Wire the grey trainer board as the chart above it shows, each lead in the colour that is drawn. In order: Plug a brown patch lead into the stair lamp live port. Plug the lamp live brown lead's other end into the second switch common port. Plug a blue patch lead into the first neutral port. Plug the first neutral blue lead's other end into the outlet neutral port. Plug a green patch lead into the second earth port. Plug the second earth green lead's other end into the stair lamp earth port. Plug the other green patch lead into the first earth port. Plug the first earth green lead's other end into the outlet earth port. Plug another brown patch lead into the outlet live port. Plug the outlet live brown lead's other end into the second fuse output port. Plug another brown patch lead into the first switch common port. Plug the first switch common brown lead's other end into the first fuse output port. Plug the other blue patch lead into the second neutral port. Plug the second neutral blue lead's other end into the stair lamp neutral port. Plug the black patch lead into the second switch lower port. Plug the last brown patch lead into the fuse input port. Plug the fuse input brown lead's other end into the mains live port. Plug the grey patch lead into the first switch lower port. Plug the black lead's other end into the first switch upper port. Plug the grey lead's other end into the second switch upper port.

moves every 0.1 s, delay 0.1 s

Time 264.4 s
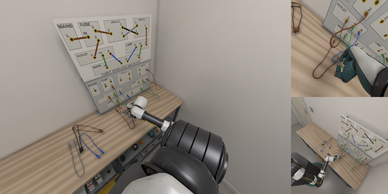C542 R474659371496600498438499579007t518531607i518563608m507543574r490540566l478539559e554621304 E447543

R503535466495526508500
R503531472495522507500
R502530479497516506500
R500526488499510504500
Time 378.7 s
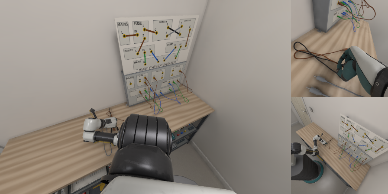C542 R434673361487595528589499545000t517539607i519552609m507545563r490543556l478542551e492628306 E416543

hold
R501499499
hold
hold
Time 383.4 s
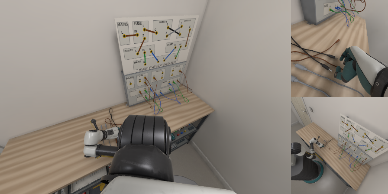C542 R441678343486595528589499545011t517528607i517566608m506543574r490540566l479539560e500633293 E416543

R492497507490483498500
R490497508487478497500
R489495509486473496500
R488495508486472496500
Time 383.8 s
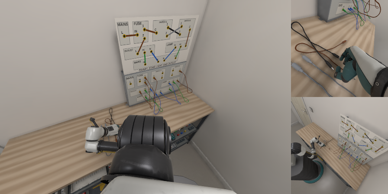C542 R438678345485598511576505565011t517528607i517566608m506543574r490540566l479539560e502632298 E416543

R488496508486471497500
R488498508485471497500
R489498508486471497500
R490498509486471497500
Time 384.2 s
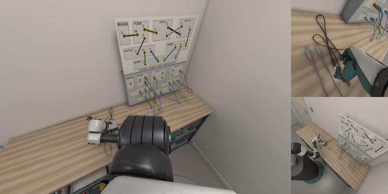C542 R434677348490599487548516586011t517528607i517566608m506543574r490540566l479539560e504628307 E416543

R491498509486470498500
R491499509485470499500
R493499508486471500500
R494498507486471500500
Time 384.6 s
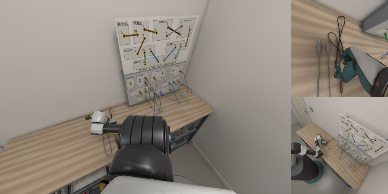C542 R431677350501594467513533594011t517528607i517566608m506543574r490540566l479539560e506623319 E416543

R496497506486471501500
R497496506486470502500
R499496506486471504500
R501496506487471505500
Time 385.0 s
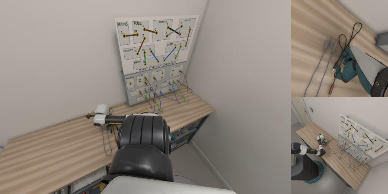C542 R430676352516587453477549584011t517528607i517566608m506543574r490540566l479539560e506615329 E416543

R502497506487471506500
R503497505487471507500
R504498504487472509500
R505498504487473511500
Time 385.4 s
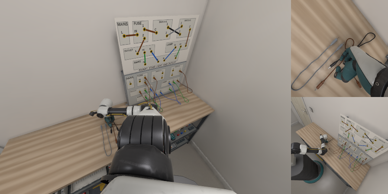C542 R431675354528580447445559559011t517528607i517566608m506543574r490540566l479539560e507607337 E416543

R507500504488473513500
R508501503489474515500
R510501501490474517500
R512500500490475517500
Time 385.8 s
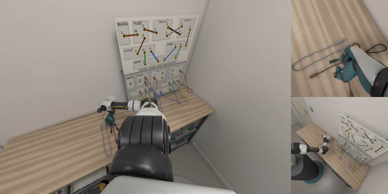C542 R434676356533577446420554527011t517528607i517566608m506543574r490540566l479539560e507601342 E416543

R513499499491475518500
R513498497492475519500
R513497496493476521500
R513497495494477521500
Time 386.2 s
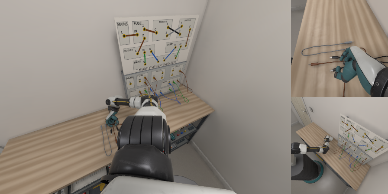C542 R439676356532579448406534493011t517528607i517566608m506543574r490540566l479539560e507598344 E416543

R510498497496480521500
R507501498497484520500
R504508500498489516500
R503514499498493511500
